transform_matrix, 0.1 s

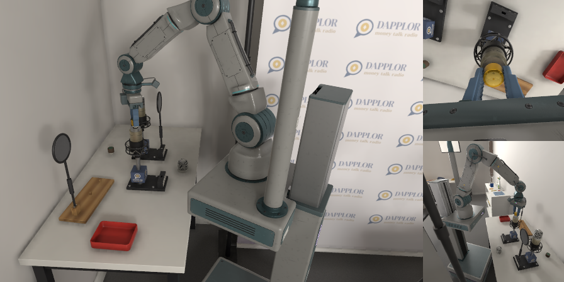R 529 41 292, 0 1 -100, -81 58 1, 29. Base. Camera -245 837 786, 42 -78 -47, -87 -50 4
matrix: -0.582 -0.813 -0.003 0.529 -0.813 0.582 0.006 0.041 -0.003 0.006 -1.000 0.292; gripper: 0.029
base: 0.000 0.000 0.000

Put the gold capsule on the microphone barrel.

matrix: -0.582 -0.813 -0.002 0.529 -0.813 0.582 0.006 0.041 -0.003 0.005 -1.000 0.287; gripper: 0.025
